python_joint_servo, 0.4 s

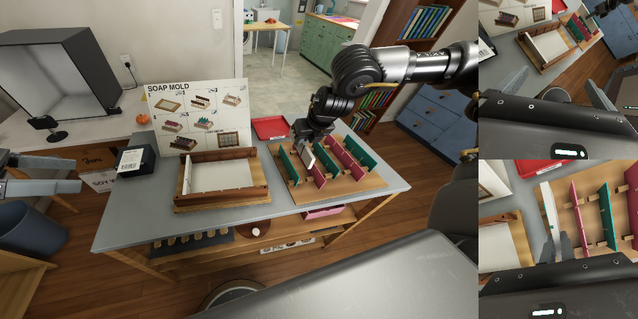R joints 120 53 -116 125 -74 -6 -14, 501 -360 153, 34 -4 -94, -12 -99 0, 12. L joints 81 70 -40 138 -65 27 -54, 397 226 311, 23 -74 -63, -82 -50 29, 110. Torso joints 725. Base. Camera 126 -22 560, 65 -19 -74, -28 -96 0
right.servo_j([2.090, 0.932, -2.032, 2.180, -1.290, -0.110, -0.244])
right.gripper.move(0.012)
left.servo_j([1.412, 1.218, -0.694, 2.401, -1.136, 0.477, -0.945])
left.gripper.move(0.110)
torso.move(0.725)
base.move(0.000, 0.000, 0.000)

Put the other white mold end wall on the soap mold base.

right.servo_j([2.061, 0.562, -2.031, 2.198, -1.232, -0.121, 0.158])
right.gripper.move(0.000)
left.servo_j([1.413, 1.218, -0.694, 2.402, -1.136, 0.477, -0.943])
